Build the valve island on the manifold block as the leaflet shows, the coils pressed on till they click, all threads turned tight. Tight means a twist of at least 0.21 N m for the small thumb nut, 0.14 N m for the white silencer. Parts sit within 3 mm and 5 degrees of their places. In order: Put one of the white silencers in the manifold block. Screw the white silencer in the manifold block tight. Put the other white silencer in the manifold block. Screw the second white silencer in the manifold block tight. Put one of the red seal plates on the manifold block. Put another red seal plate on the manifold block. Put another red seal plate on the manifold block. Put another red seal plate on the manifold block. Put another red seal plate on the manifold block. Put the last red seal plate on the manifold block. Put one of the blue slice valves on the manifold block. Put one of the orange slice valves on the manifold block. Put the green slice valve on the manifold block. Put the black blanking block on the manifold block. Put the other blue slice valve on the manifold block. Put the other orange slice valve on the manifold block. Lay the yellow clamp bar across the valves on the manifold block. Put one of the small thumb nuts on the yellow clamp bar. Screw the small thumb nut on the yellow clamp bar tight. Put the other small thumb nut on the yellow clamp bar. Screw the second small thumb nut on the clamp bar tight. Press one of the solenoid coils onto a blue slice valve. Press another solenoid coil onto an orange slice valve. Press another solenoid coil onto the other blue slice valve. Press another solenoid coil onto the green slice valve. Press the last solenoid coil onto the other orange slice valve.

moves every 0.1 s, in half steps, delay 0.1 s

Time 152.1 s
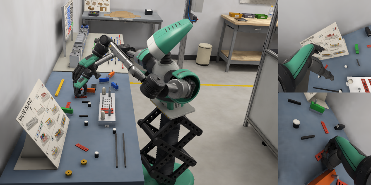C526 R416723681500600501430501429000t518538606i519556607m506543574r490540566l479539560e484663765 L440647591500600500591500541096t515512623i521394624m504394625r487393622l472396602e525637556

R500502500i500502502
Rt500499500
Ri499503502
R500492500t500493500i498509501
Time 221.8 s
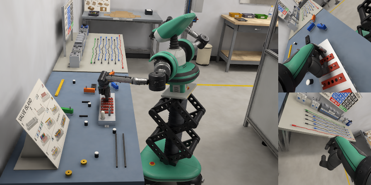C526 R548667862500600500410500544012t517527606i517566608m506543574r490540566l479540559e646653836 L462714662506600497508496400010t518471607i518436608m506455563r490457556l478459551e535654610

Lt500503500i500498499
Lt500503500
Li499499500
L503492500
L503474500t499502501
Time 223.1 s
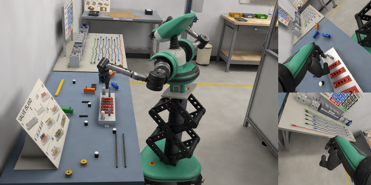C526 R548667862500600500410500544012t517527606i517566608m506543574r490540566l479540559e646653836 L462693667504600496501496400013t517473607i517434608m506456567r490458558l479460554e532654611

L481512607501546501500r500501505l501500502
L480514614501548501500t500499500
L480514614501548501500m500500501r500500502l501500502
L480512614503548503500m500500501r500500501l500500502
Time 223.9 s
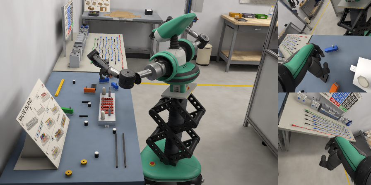C526 R548667862500600500410500544012t517527606i517566608m506543574r490540566l479540559e646653836 L454698713501600498437499422012t517472607i517434608m506456574r490460566l478461559e491663637

L480512609501546501500e441508622
L483512596501542501500e456504614
L487508580501534501500e472502599
L490506559501524501500e484498574
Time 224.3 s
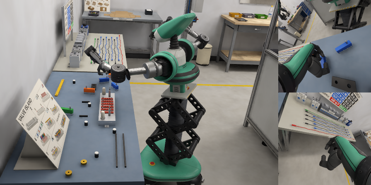C526 R548667862500600500410500544012t517527606i517566608m506543574r490540566l479540559e646653836 L450701735501600499415500447012t517472607i517434608m506456574r490460566l478461559e478666662

L493502537501516501500
L496502516
L499500504501502501500
hold
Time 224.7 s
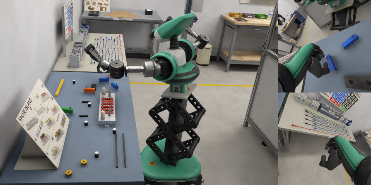C526 R548667862500600500410500544012t517527606i517566608m506543574r490540566l479540559e645653836 L449702745500600500409500458012t517472607i517434608m506456574r490460566l478461559e476665674

hold
hold
Lt500504500i500496500
Lt499510500i499490499
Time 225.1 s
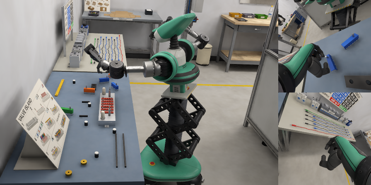C526 R548667862500600500410500544012t517527606i517566608m506543574r490540566l479540559e645653836 L449702745500600500409500459012t517472607i517434608m506456574r490460566l478461559e476665674

L500502500t498514504i498486504
Lt497516511i498483512
Lt499515515i499483517
L503500500t501517513i500487512
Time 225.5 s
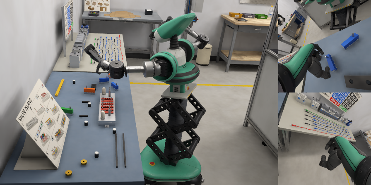C526 R548667862500600500410500544012t517527606i517566608m506543574r490540566l479540559e645653836 L449703745500600500409500458038t515489615i515415617m506456574r490460566l478461559e476666674

Lt501514507i500492505
L500502500t501508502i500494501
L500502500500502500500t499503500
hold
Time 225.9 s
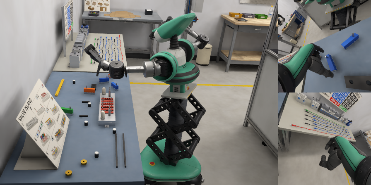C526 R548667862500600500410500544012t517527606i517566608m506543574r490540566l479540559e645653836 L449703745500600500409500459061t516505625i515401626m506456574r490460566l478461559e476666674

hold
L500500500
L500502500
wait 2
L501500499
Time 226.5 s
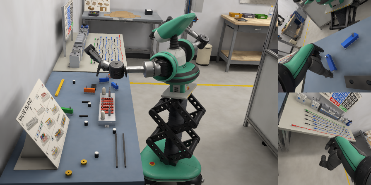C526 R548667862500600500410500544012t517527606i517566608m506543574r490540566l479540559e645653836 L449704745500600500409500459062t515505625i515401626m506456574r490460566l478461559e476666674

hold
L501502501
L501502501
hold
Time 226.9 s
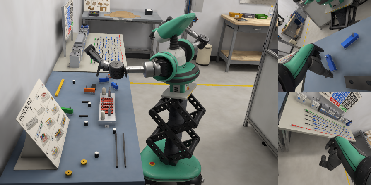C526 R548667862500600500410500544012t517527606i517566608m506543574r490540566l479540559e645653836 L449704745500600500409500459062t515505625i515401626m506456574r490460566l478461559e476666674

hold
L500504500
L500516500
L500528500
L501530499
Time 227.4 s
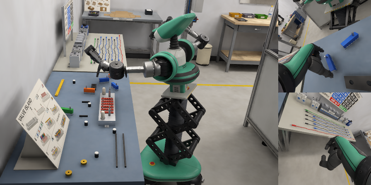C526 R548667862500600500410500544012t517527606i517566608m506543574r490540566l479540559e645653836 L449705745500600500409500459062t515505625i515401626m506456574r490460566l478461559e476667674

L501526499
L500520500
L500512500
L500506500
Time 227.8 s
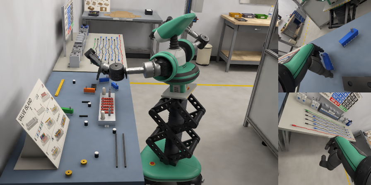C526 R548667862500600500410500544012t517527606i517566608m506543574r490540566l479540559e645653836 L449711745500600500409500459062t515505625i515401626m506456574r490460566l478461559e476669674

hold
hold
hold
Lt500497500i500502500
L500500500
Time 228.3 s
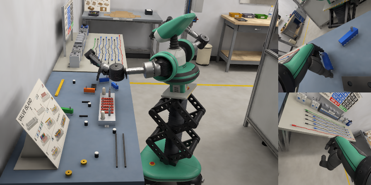C526 R548667862500600500410500544012t517527606i517566608m506543574r490540566l479540559e645653836 L449712745500600500409500459062t515505625i515401626m506456574r490460566l478461559e476670674

Li500502499
Lt500498499i500503499
Lt500497500i500504500
Lt500497500i500506500
Lt500496499i500506497
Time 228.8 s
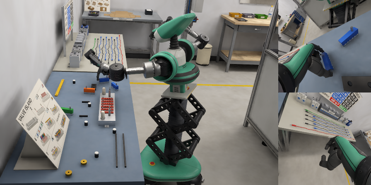C526 R548667862500600500410500544012t517527606i517566608m506543574r490540566l479540559e645653836 L449712745500600500409500459055t515501625i515406625m506456574r490460566l478461559e476670674

Lt500497499i500505496
Lt500499500i500504498
Lt500493501i500507502m500500499r500500499
Lt500485501i501513503m500500497r500500497l501500497
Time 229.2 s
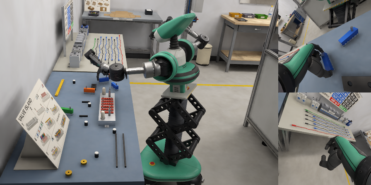C526 R548667862500600500410500544012t517527606i517566608m506543574r490540566l479540559e645653836 L449712745500600500409500459051t515499624i515411622m506456574r490460566l478461559e476670674

Lt500481501i501517502
L500490500i501517500m500500497r500500497
L500476500t501481500i501518495m500500497r500500497l501499498
L500464500m500500497l501499498
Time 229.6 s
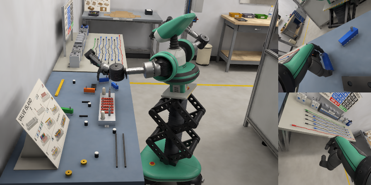C526 R548667862500600500410500544012t517527606i517566608m506543574r490540566l479540559e645653836 L449712745500600500409500459048t515497625i515412625m506456571r490460563l479461556e476669674

L503462500m500500497r500500497l500500498
L503472500m500500497l500500498
L500486500m500500497r500499497l500500498
hold
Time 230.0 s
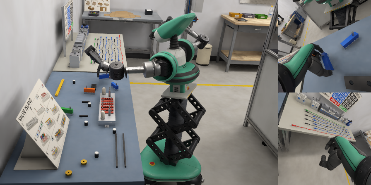C526 R548667862500600500410500544012t517527606i517566608m506543574r490540566l479540559e645653836 L449705745500600500409500459048t515498625i515412622m506456567r490460560l479460554e476667674

Lm500500497l500499498
Li502517499m500499498r499499498
L497498489500494500500e502492486
L489494468500484500500
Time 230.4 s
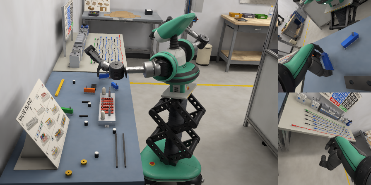C526 R548667862500600500410500544012t517527606i517566608m506543574r490540566l479540559e645653836 L449705745500600500409500459048t515497625i515412622m506456563r490459557l479459551e476667674

L477488442500468500500t500482500r500498499l500499500
L471486416500452500500
L467482400500442500500
L469482391500436500500
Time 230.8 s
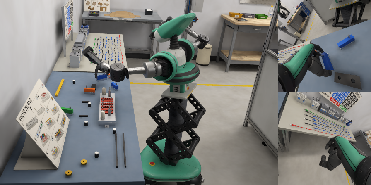C526 R548667862500600500410500544012t517527606i517566608m506543574r490540566l479540559e646653836 L445703734500600500420500440049t515497625i516412622m506455563r490457556l478458551e478666662

L475480391500434500500e554486393
L481480390500434500500e564484396
L486482393501434499500e569482406
L491490391501434499500
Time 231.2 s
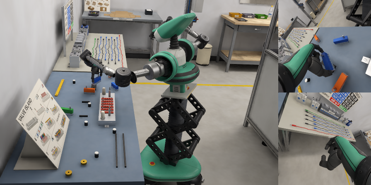C526 R548667862500600500410500544012t517527606i517566608m506543574r490540566l479540559e646653836 L439699711500600500456500410049t515497625i516412622m506455563r490457556l478458551e489664640

L495492393500434500500
L502494394500434500500
L509494395500434500500
L513494396500434500500
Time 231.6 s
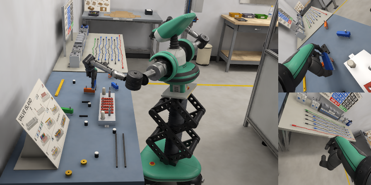C526 R548667862500600500410500544012t517527606i517566608m506543574r490540566l479540559e646653836 L437697688500600500504500400049t515497625i516412622m506455563r490457556l478458551e506660622

L519494396500434500500e600476456
L525494398500434500500e603480464
L531494398500434500500
L538494399500434500500
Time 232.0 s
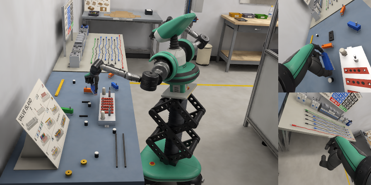C526 R548667862500600500410500544012t517527606i517566608m506543574r490540566l479540559e646653836 L441696666500600500551500414049t515497625i516412622m506455563r490457556l478458551e527655612

L543496399499434499500t502482500i501518499
L549494401499434499500
L553496403500434500500
L558498404500434500500
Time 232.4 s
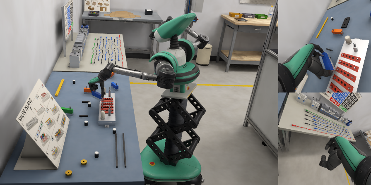C526 R548667862500600500410500544012t517527606i517566608m506543574r490540566l479540559e646653836 L449695645500600500585500448049t515497625i515412622m506455563r490457556l478458551e550648610

L561498409499438499500
L560498419499444499500e576474526
L549502437500456500500e559482524
L535510456500470500500
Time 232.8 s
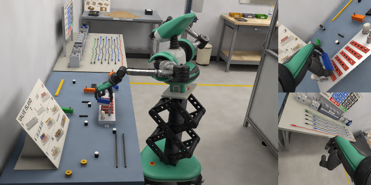C526 R548667862500600500410500544012t517527606i517566608m506543574r490540566l479540559e646653836 L461695625500600500600500491049t516497625i515412622m506455563r490457556l478458551e569641614

L521512474499482499500
L509506490
L503500497
L500500500500500500500
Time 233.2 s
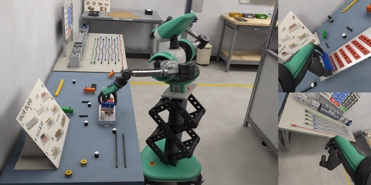C526 R548667862500600500410500544012t517527606i517566608m506543574r490540566l479540559e646653836 L466697619500600500600500506049t516497625i515412622m506455563r490457556l478458551e575639617

Lt500483499
L500498500
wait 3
L497502500501498499500
L496504502
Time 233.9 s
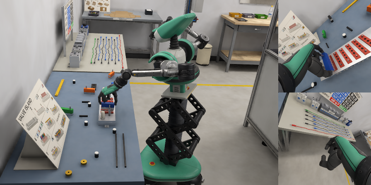C526 R548667862500600500410500544012t517527606i517566608m506543574r490540566l479540559e646653836 L466697619500600500600500506049t515498624i515413622m506455563r490457556l478458551e575639617

L496506502
L499508501
L500508500
L500508500
